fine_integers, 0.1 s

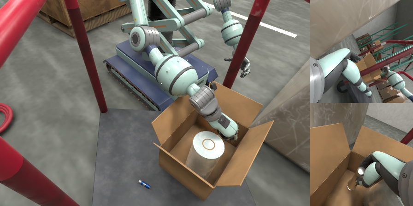R 663 -276 318, -6 24 -97, 98 20 -1, 22, tips 16 28 124, 24 67 125, 6 63 125, -10 43 56. L 466 106 338, -11 -98 17, -99 11 3, 96, tips 15 12 123, 21 -106 124, 4 -106 125, -13 -107 122. Camera 777 -740 935, -49 45 -75, 66 75 1
66343,-27613,31799,-18590,-22650,-2190,2226,1594,2780,12400,2384,6669,12524,603,6342,12451,-1042,4297,5556,46586,10621,33772,10220,-11020,11747,9600,1505,1196,12310,2112,-10563,12425,396,-10616,12530,-1256,-10692,12153

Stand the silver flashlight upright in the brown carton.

66159,-27622,31552,-18583,-22634,-2162,2331,1534,2806,12413,2415,6717,12534,606,6429,12457,-1040,4290,5569,46587,10613,33767,10220,-11026,11752,9600,1504,1196,12310,2112,-10563,12425,396,-10616,12531,-1257,-10692,12153
